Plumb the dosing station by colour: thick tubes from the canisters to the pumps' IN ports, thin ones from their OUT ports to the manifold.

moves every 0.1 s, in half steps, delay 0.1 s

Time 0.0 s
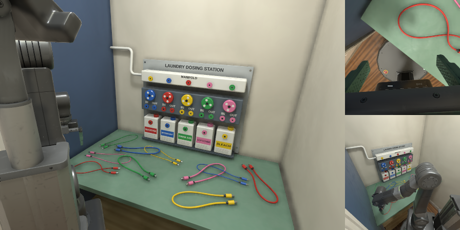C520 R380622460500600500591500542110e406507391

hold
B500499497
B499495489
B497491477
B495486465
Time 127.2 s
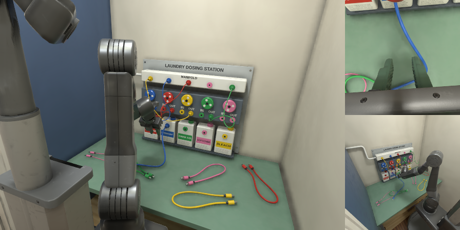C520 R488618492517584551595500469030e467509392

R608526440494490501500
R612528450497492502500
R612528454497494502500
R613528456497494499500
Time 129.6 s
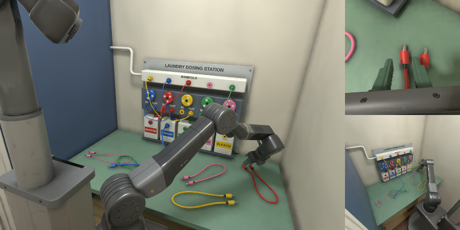C520 R614654484481582554595502531030e548563421

hold
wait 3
R496498500
hold
hold
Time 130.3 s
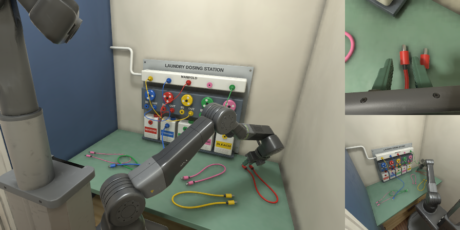C520 R614654485481582554595501531030e547562421

hold
R497506506503500498500
R496516514506502499500
R497528515504502500500
R496532514
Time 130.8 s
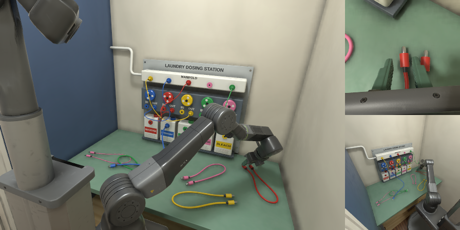C520 R614657487482580557595500530030e548564422

R496526509502500499500
R496516505502500499470
R496506500
R497500499
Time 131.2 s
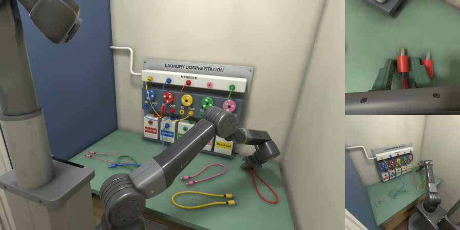C520 R613662489482580558595500530030e549567423

hold
hold
hold
hold
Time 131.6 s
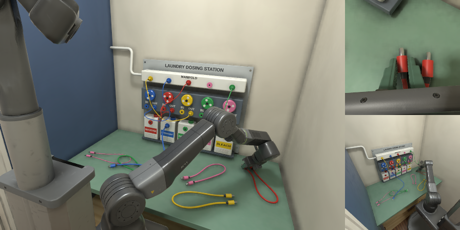C520 R613662489482580558595500530016e549567423

hold
R497472499
R495442496
R481414483499502498500
R465398469497506499500
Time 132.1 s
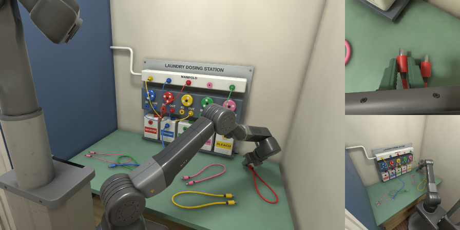C520 R612652487483580558596499529016e546559421

R451392456496508500500
R442396450496508500500
R438400445495510498500
R436402442495510498500
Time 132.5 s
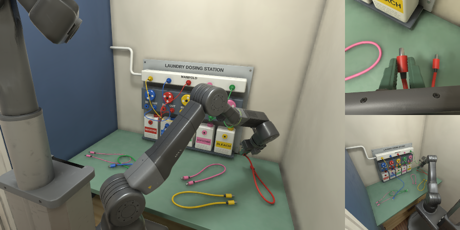C520 R600629477488582556597499522016e531537412

R434404443496510500500
R432406444494510501500
R431406447494510501500
R427406451496508500500
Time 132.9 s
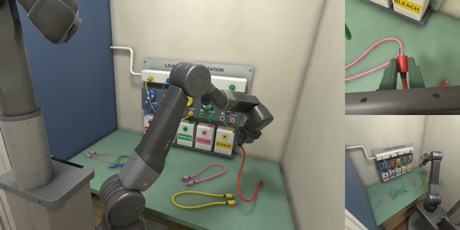C520 R586609465492584554599500514016e511521400

R421408457495508498500
R415408467496508500500
R411410483496506500500
R407412497496504500500
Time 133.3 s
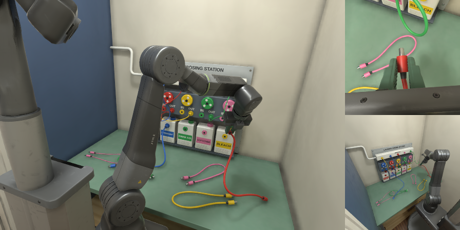C520 R568589458496585552600499508016e490511389

R406414511496506500500
R406414520496506500500
R406416525497506502500
R406416529498506501500
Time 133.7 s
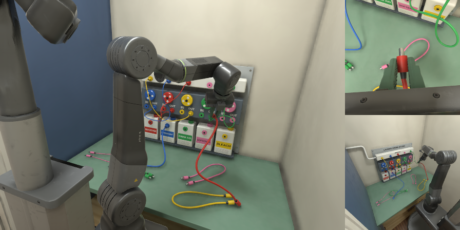C520 R548570462498587550600500504016e473507379

R406420532498506501500
R402426534498506501500
R397442537498508501500
R389458539498508501500
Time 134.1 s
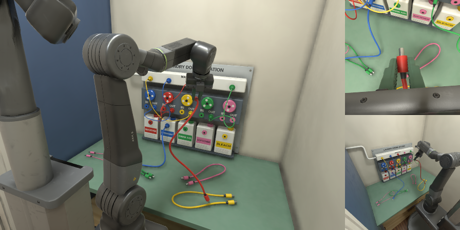C520 R526555469501587549600500498016e465507370

R384478539498506501500
R382492538498506501500
R380500539498508501500
R379504537500508500500
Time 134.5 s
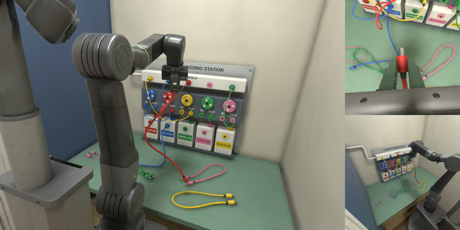C520 R501552478504588547600499492016e465507364

R378506536501508502500
R377508534503508501500
R379514533503510501500
R381522532504510503500
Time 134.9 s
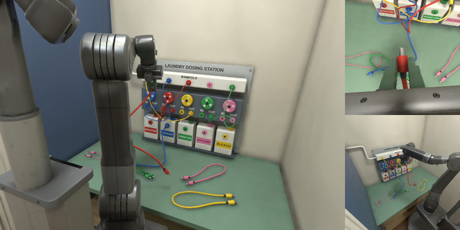C520 R474553486508587548599499485016e468507365

R392544532505510502500
R410566532504510500500
R439594529504510500500
R464614527504510500500
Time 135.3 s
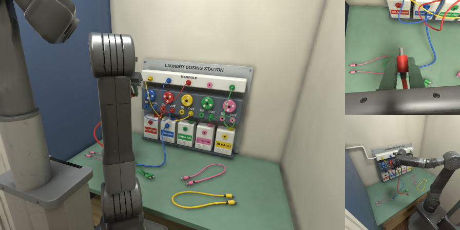C520 R454567492513585551597499477016e466507374

R481624524504510500500
R489626525503508501500
R491626525503508501500
R494624526503508501500
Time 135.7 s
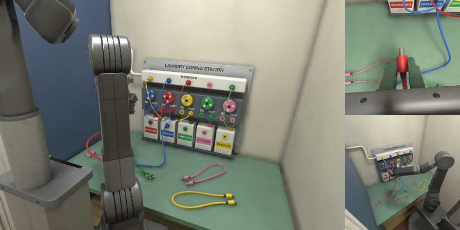C520 R450594498516584552595500470016e461508387

R498622533502508499500
R504614544500506500500
R515594565501504502500
R527570586503504501500
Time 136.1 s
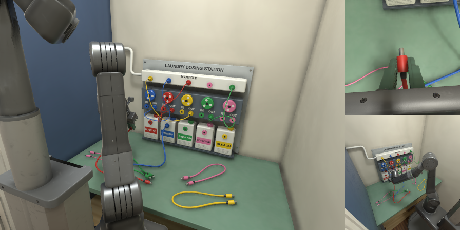C520 R451619509519583552594500466016e453514408

R537542603
R544520613
R546510612500500500500
R542510605
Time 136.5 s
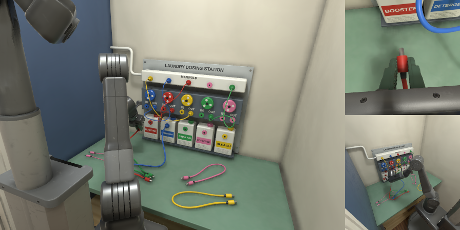C520 R459626532519583552594500465016e453523428

R533506580
R524502551
R511498524
hold
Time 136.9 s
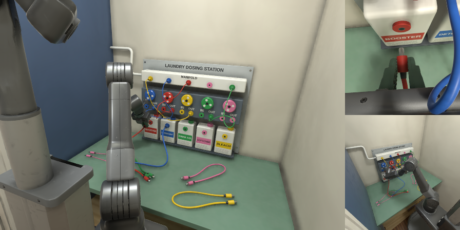C520 R464628545520583552594500465016e454530438

hold
hold
hold
hold
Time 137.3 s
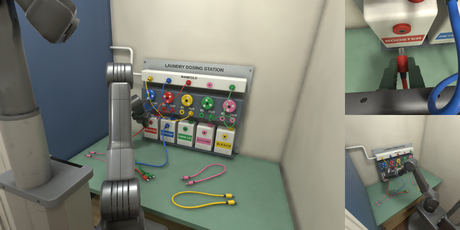C520 R464628545520583552594500465016e454530438

R505498497
hold
hold
hold
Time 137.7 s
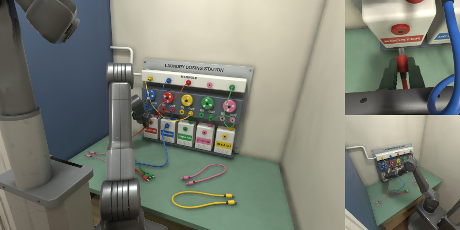C520 R465628545520583552594500465016e454530438

hold
R506496506
R510494517498500501500
R512496521
R510494522
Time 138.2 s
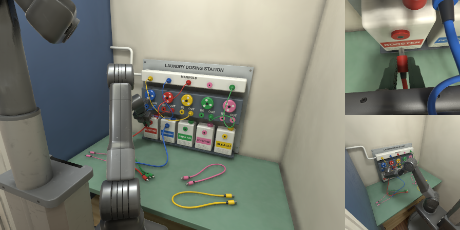C520 R466627549520583552594500465016e455531440

R510494517
R508498514
R506498510
R506498510
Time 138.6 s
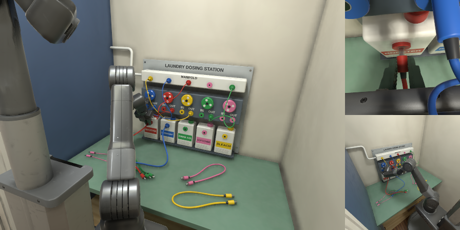C520 R468627552520583552593499464016e455533442

hold
hold
hold
R507498512503498501500
R510498522504498500500
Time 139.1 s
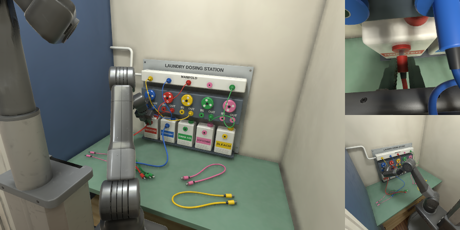C520 R468627553520584551593499464016e455534443

R512498530504500500500
R514498533504500500500
R514498533507498501500
R510498526
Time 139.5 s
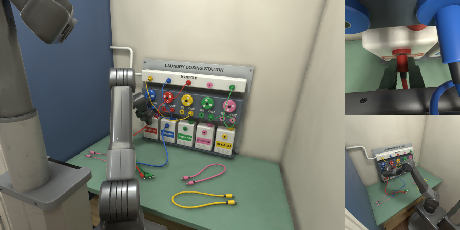C520 R469627555521584551593499464016e455536445

R504498511504498500500
R500498500
R501498497
R502498499503500501500
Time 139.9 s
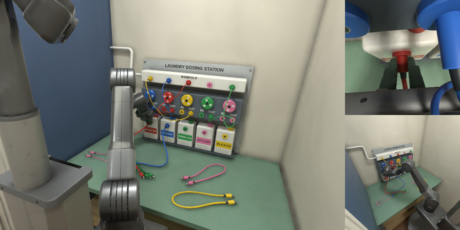C520 R469627555520583552593499464016e455535444

hold
hold
R502496499499498503500
R500496496
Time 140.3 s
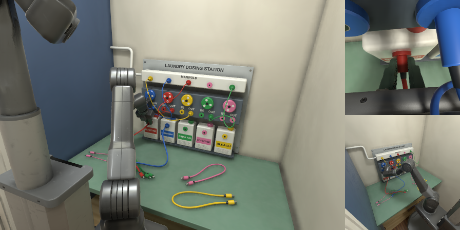C520 R469627555520583552593500464016e455535444

R501496493
R499496489500500500514
hold
hold
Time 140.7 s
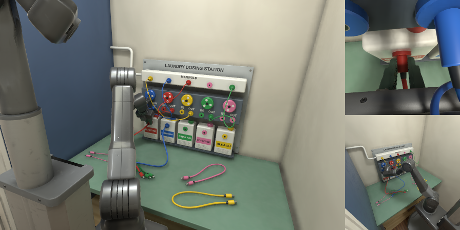C520 R469627555520583552593499464016e455534444

hold
hold
hold
hold
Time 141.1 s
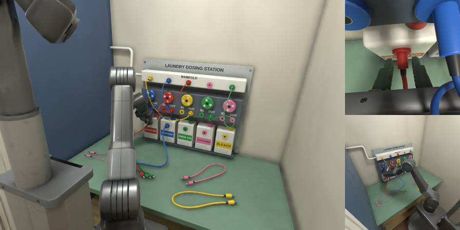C520 R468627554520583552594500465030e455534443

hold
hold
R496482480
R489466463499500503493
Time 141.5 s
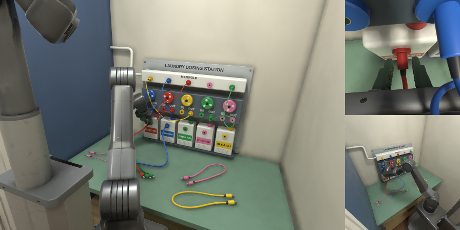C520 R468626553520583552593499465030e455533442

R482464446
R478472435500500500500
R474480428
R474486425
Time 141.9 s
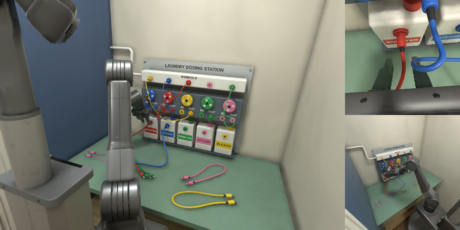C520 R463620540520583552593500465023e454524430

R474490425
R474490425
R473488423
R473488423
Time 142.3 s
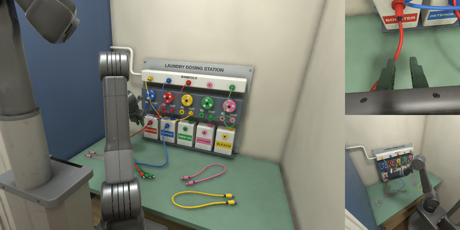C520 R457618524520583552593500465023e454518418

R473490423
R476494424498506501500
R488502424498528501500
R499514423498554501500
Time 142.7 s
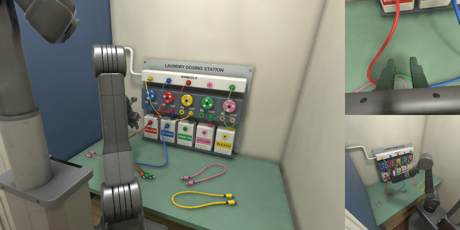C520 R452617507524583550590500456023e453513407

R510524428498572501500
R517532436500582500500
R523536442502586499500
R524536443501588497500
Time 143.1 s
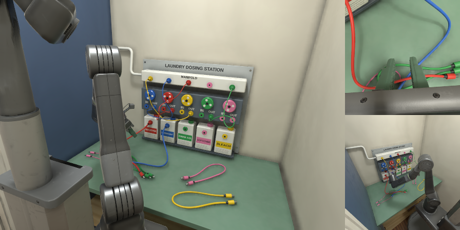C520 R455623493548583528550501414023e448515410

R524536443500588496500
R522536444500588496500
R522538444500586496500
R522540444499586494500
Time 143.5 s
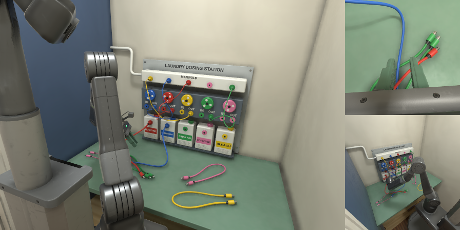C520 R460631481558581493487500401023e443521420

R524544443499586494500
R524550443497584495500
R523562446497572495500
R519572453498556497500
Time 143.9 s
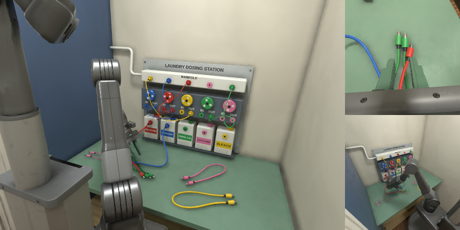C520 R465643469546578458432501427023e444528433

R516562466499530498500
R513544482500510500500
R507522492
hold
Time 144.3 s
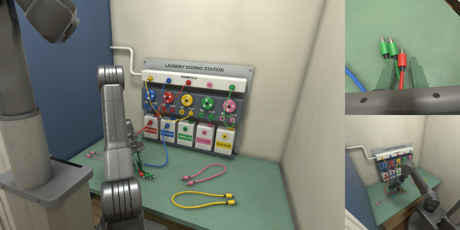C520 R467653464540578452422501437023e444533439

hold
R504514495503502505500
R509530491507504508500
R510532490506504506500
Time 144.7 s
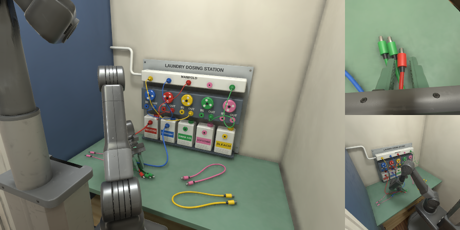C520 R468657464537580453421500438023e445533440

R506524490
R496514489
R488504486
R485500485
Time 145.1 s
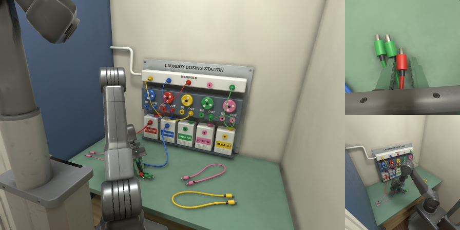C520 R467660461536581453421500439023e445534441

R489500488
R494504494
R498508497
R501510497
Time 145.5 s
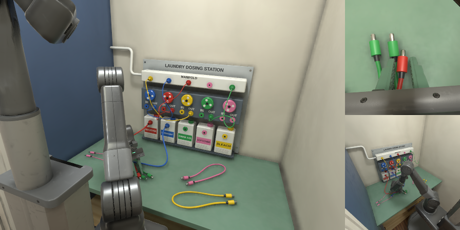C520 R465661460536581453421500439023e443534441

R502510499500500500477
hold
R501510497499500503500
hold
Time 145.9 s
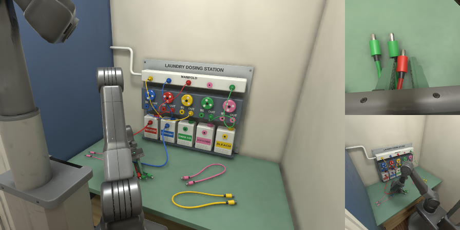C520 R466661460537580453421501439018e443535441

hold
hold
hold
hold
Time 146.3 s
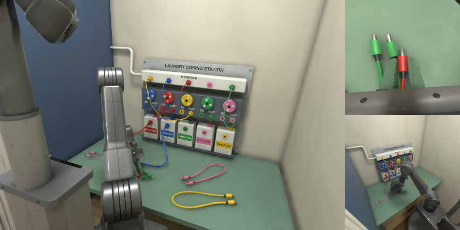C520 R466661460537580453421501439016e443535441

R497502495
R493496492500498500500
R490496490500498500500
R489498488
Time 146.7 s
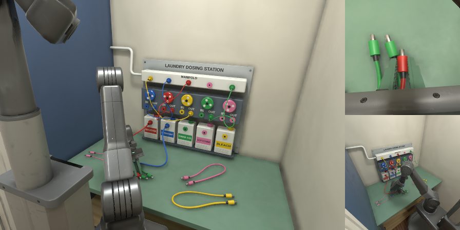C520 R464660460537580454421501438016e442534440

R493500492
hold
hold
hold
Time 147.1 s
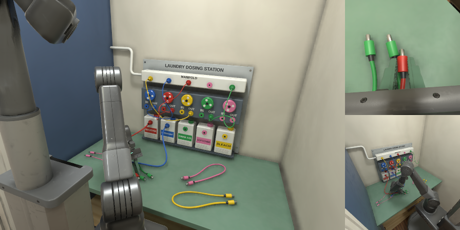C520 R463660459537580453421501438016e442534439

R501500497500500500510
R501500497500500500507
hold
hold
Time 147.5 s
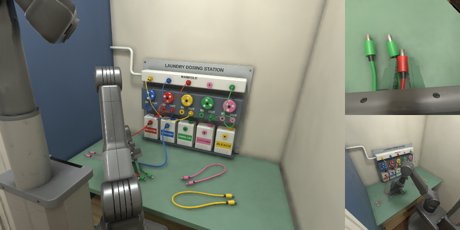C520 R463660459537580453421501438023e442534439

hold
hold
hold
hold
R503508496505500504500
